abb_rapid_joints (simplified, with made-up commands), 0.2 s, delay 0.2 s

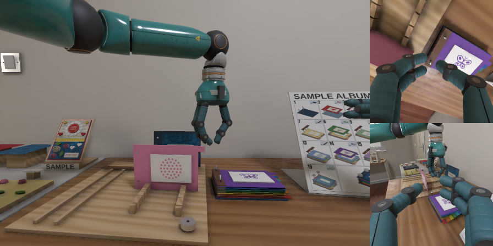R joints 90 22 2 29 106 -99 4, 637 -15 213, -21 98 0, 98 21 0, 26, tips 0 -22 146, 12 21 147, -12 21 147. L joints 110 66 -77 78 -83 90 5, 598 269 136, 0 1 -100, 85 -53 0, 13, tips 0 15 146, 12 -15 146, -12 -14 146. Torso joints 400. Base. Head 36 4. Camera 173 53 213, 81 58 -8, 58 -81 0
T_ROB_R: MoveAbsJ [90.2,21.7,2.2,28.6,106.3,-99.0,4.5], v10, fine, tool0;
T_ROB_R: g_MoveTo 26.1;
T_ROB_R: Set_thumb [0.0,-22.4,146.0];
T_ROB_R: Set_index [11.5,20.7,146.7];
T_ROB_R: Set_middle [-11.5,20.9,146.6];
T_ROB_L: MoveAbsJ [109.6,65.6,-76.8,78.0,-82.6,90.4,5.0], v10, fine, tool0;
T_ROB_L: g_MoveTo 12.7;
T_ROB_L: Set_thumb [0.0,15.4,145.6];
T_ROB_L: Set_index [11.5,-14.5,146.4];
T_ROB_L: Set_middle [-11.5,-14.4,146.5];
Set_torso [400.0];
Set_base [0.0,0.0,0.0];
Set_head [35.5,4.4];

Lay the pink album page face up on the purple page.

T_ROB_R: MoveAbsJ [90.2,21.7,2.2,28.8,106.3,-99.0,4.6], v10, fine, tool0;
T_ROB_R: g_MoveTo 26.7;
T_ROB_R: Set_thumb [0.0,-22.5,146.0];
T_ROB_R: Set_index [11.5,20.8,146.6];
T_ROB_R: Set_middle [-11.5,21.3,146.6];
T_ROB_L: MoveAbsJ [111.8,71.1,-78.0,82.0,-80.2,91.6,21.1], v150, fine, tool0;
T_ROB_L: g_MoveTo 13.3;
T_ROB_L: Set_thumb [0.0,15.4,145.1];
T_ROB_L: Set_index [11.5,-14.2,146.5];
T_ROB_L: Set_middle [-11.5,-14.2,146.6];
Set_base [0.0,-0.1,0.0];
